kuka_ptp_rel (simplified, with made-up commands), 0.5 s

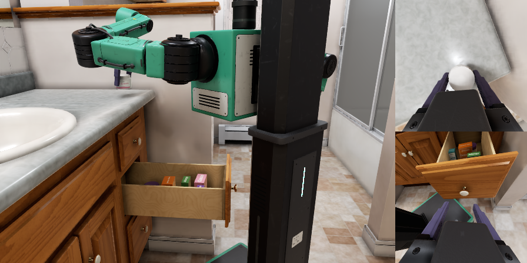R joints 8 85 -88 102 -145 -28 -163, 168 -208 113, 39 64 -67, 69 -68 -25, 60. L joints 97 35 -80 96 81 -97 87, 559 124 489, 30 3 -95, 45 -89 11, 60. Torso joints 612. Camera -511 600 638, 75 -59 -30, -62 -78 -2

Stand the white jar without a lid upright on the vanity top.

R: PTP_REL {A1 -0.07, A2 0.01, A3 0.00, A4 0.04, A5 0.15, A6 0.00, A7 -0.21}
L: PTP_REL {A1 -3.17, A2 1.08, A3 -1.05, A4 -3.31, A5 -1.26, A6 2.67, A7 -6.86}
L: GRIP(53.9)
